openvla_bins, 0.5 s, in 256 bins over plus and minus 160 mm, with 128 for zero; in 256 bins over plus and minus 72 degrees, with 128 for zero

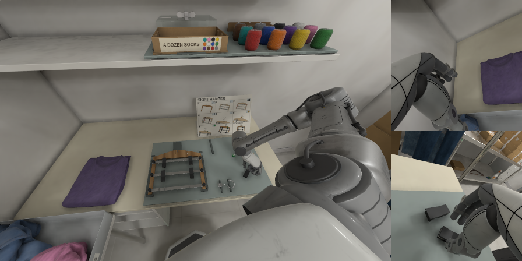R 320 227 777, 0 70 72, 79 44 -43, 36, tips 14 24 134, 26 77 135, 7 76 135, -11 43 71. L -606 186 324, 0 70 72, 48 63 -61, 104, tips 9 10 133, 25 -112 135, 6 -113 135, -11 -113 131. Base. Head -29 46. Camera 1535, 0 -70 -72

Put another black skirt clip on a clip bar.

128 144 145 128 129 129 47 129 134 128 128 121 128 128 122 128 128 128 128 128 128 128 128 128 128 255 128 128 128 128 128 128 128 128 128 128 128 128 128 128 128 128 128
